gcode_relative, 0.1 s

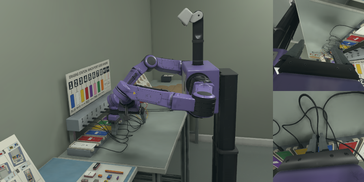R 551 48 55, 8 -2 -100, 21 98 -1, 11. L 398 330 240, -12 -56 -82, 98 -21 0, 94. Base. Camera 262 1574 691, 9 -97 -24, -100 -8 -5

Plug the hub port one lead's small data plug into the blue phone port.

T1 G91 G1 X0.6 Y2.4 Z-0.1 A0.0 B0.0 C0.0 S0.0
